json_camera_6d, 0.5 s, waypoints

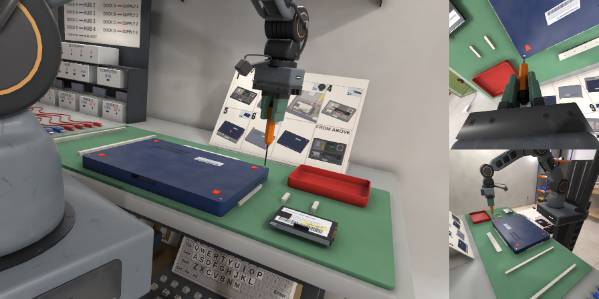R 107 -78 670, -11 96 27, -72 -27 65, 18. Base. Camera 257, 12 -96 -27
{"arm": {"position": [0.107, -0.078, 0.670], "rotation": [-0.689, 0.121, -0.714, -0.716, -0.266, 0.646], "gripper": 0.018}, "base": [0.000, 0.000, 0.000]}

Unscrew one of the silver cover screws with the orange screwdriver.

{"arm": {"position": [0.107, -0.073, 0.672], "rotation": [-0.227, 0.242, -0.943, -0.967, -0.170, 0.189], "gripper": 0.008}, "base": [0.000, 0.000, 0.000]}
